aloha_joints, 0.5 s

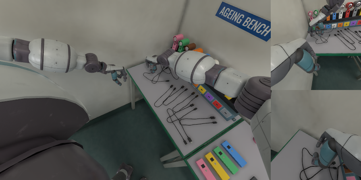R joints 82 2 -102 65 65 -31 19, 721 302 77, 5 8 -100, 54 84 9, 13, tips 24 35 133, 26 82 136, 8 54 93. L joints 49 86 -77 114 63 -15 39, 493 401 95, -2 -34 -94, -99 13 -2, 11, tips 21 -36 154, 23 -80 155, 9 -54 93. Torso joints 555. Base. Camera 107 39 743, 48 31 -82, 54 -84 0
[0.854, 1.506, -1.339, 1.996, 1.095, -0.264, 0.678, 0.09, 0.021, -0.036, 0.154, 0.023, -0.080, 0.155, 0.009, -0.054, 0.093, 1.436, 0.034, -1.778, 1.137, 1.141, -0.533, 0.324, 0.11, 0.024, 0.035, 0.133, 0.026, 0.082, 0.136, 0.008, 0.054, 0.093, 0.555, 0.000, 0.000, 0.000]

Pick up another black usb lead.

[0.854, 1.507, -1.339, 1.997, 1.093, -0.263, 0.679, 0.09, 0.021, -0.035, 0.153, 0.023, -0.080, 0.155, 0.009, -0.054, 0.093, 1.395, 0.021, -1.807, 1.113, 1.087, -0.492, 0.361, 0.11, 0.024, 0.035, 0.133, 0.025, 0.082, 0.136, 0.008, 0.054, 0.093, 0.554, 0.000, 0.000, 0.000]
